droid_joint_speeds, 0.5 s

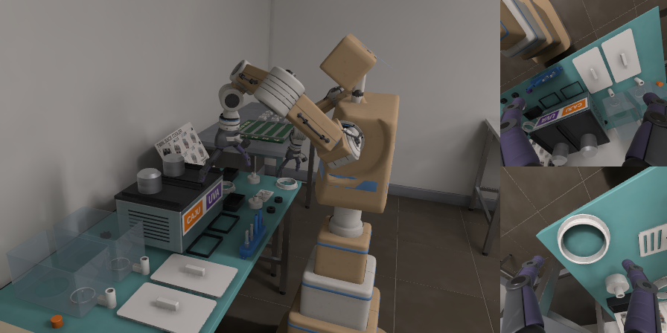R joints 87 71 -119 97 -48 -17 53, 362 -515 76, 23 -13 -97, 50 87 0, 124, tips 0 -71 146, 0 70 147. L joints 150 45 -126 115 -79 36 36, 348 331 396, 7 -4 -100, 42 91 0, 126, tips 0 94 133, 0 -94 134. Torso joints 511. Base. Camera -94 1369 868, 31 -88 -37, -94 -34 3

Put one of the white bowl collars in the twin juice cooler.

[-0.30, -0.18, -0.03, -0.27, 0.32, 0.03, -0.06, 0.02, 0.000, 0.000, 0.000, 0.000, 0.000, 0.000, 0.00, 0.00, 0.00, 0.00, 0.00, 0.00, 0.00, 0.00, 0.000, 0.000, 0.000, 0.000, 0.000, 0.000, 0.000, 0.000, 0.000, 0.000]
